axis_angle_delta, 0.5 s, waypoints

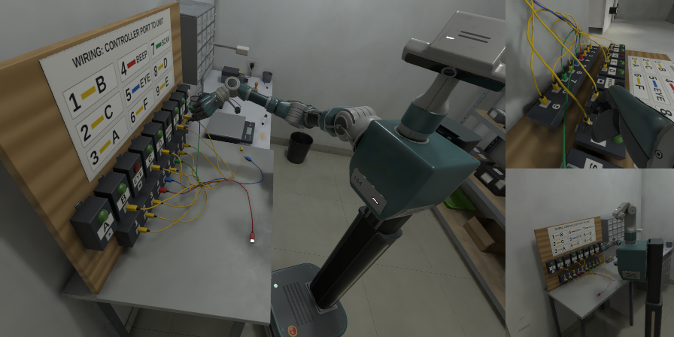R 496 -631 999, 76 -31 -57, 38 93 0, 8, tips 16 30 124, 15 64 126, 7 43 68, -10 41 60, -22 40 55. Base. Camera 610 337 1562, -32 -69 -65, -94 30 15

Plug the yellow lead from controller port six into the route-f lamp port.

position: 0.2 0.2 -0.2; rotation: -0.37 -0.72 0.58 0.1; gripper: 0.1; thumb: -0.1 0.5 0.0; index: 0.1 -0.6 0.0; middle: -0.1 0.1 0.7; ring: 0.0 -0.1 0.6; little: 0.0 -0.1 0.5
base: 0.0 0.0 0.0
